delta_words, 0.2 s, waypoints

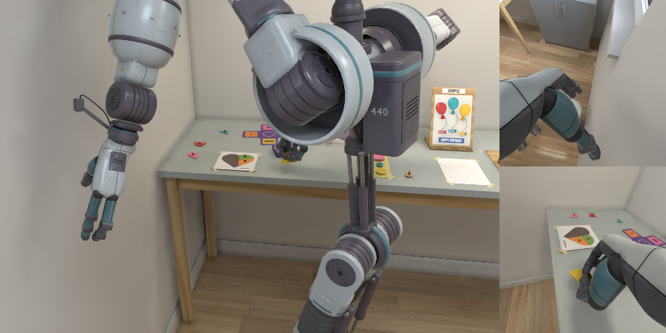R 135 744 1507, -25 93 -28, -73 1 68, 0, tips 24 47 133, 27 75 135, 9 55 81. L -368 515 832, -57 80 21, -27 -42 86, 119, tips 21 14 152, 30 -130 154, 6 -130 154. Base. Camera 788, -1 45 89, 100 2 0

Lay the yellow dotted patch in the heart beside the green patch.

R left 18 up 17 away 11 cw 9t500501499i500498499m500500500 L right 0 B500500500
